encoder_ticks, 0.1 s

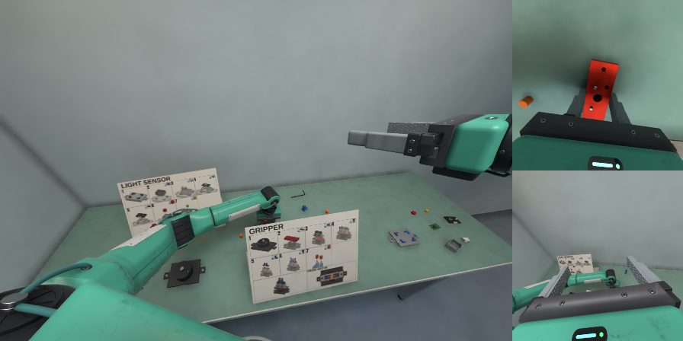R joints 70 38 -21 142 -108 86 46, 437 -105 1506, 64 70 -32, 71 -69 -11, 110. L joints 46 17 -64 71 -131 85 69, 623 96 877, -1 0 -100, 38 -92 0, 44. Torso joints 836. Base. Head 15 40. Camera 139 22 1637, 74 20 -64, 26 -96 0
2839,2476,1813,3664,824,3025,2566,110,2575,2245,1317,2857,553,3015,2829,44,836,0,0,2048,2222,2498

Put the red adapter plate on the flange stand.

2839,2477,1813,3665,824,3025,2567,110,2586,2256,1323,2891,563,3044,2842,34,836,0,0,2048,2222,2498
